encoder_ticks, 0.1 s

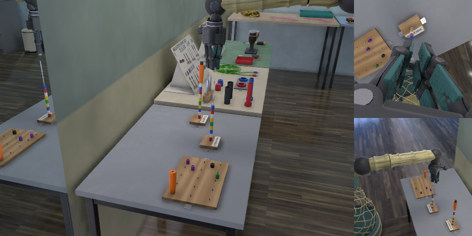R joints 129 23 41 66 -45 -82 53, 918 -246 350, 0 0 -100, -50 -86 0, 12. Torso joints 548. Camera 319 962 744, 48 -76 -43, -84 -54 1
3514,2314,2512,2793,1537,1120,2649,12,548

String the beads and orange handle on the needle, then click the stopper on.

3514,2317,2508,2808,1536,1132,2655,0,548
